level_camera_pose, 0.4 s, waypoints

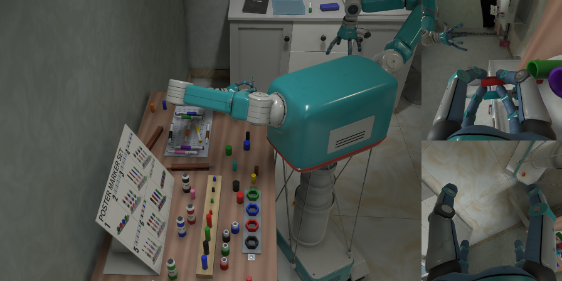R 555 1033 1672, 0 100 0, -99 0 -11, 126, tips 0 -73 123, 72 0 123, 0 72 123, -72 0 123. L 146 1161 1567, 95 11 29, 14 69 -71, 25, tips 0 18 123, 19 0 123, 0 -20 123, -20 0 123. Base. Camera 1259, -3 68 73, 100 4 0
R639758668500600500401500489126t500500500i500500500m500500500r500500500 L537790642595511529514569429025t500500500i500500500m500500500r500500500 B500500500

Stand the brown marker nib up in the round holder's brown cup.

L529787638596515523505572431034t500505500i505500500m500496500r496500499
